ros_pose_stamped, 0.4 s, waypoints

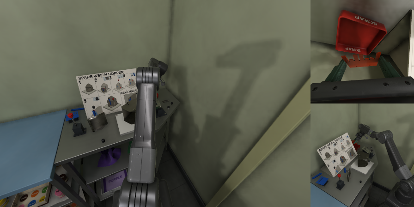R 835 -167 115, 46 35 -82, -60 80 0, 77. Base. Camera -82 -20 601, 79 -17 -59, -21 -98 0
pose: {position: {x: 0.8350, y: -0.1666, z: 0.1152}, orientation: {x: -0.300, y: 0.905, z: 0.096, w: 0.286}}
gripper: {position: 0.0774}
base: {forward: 0.0000, left: 0.0000, turn_left: 0.000}

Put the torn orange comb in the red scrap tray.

pose: {position: {x: 0.8412, y: -0.1625, z: 0.0673}, orientation: {x: -0.300, y: 0.905, z: 0.096, w: 0.286}}
gripper: {position: 0.0729}
base: {forward: 0.0001, left: 0.0000, turn_left: 0.000}
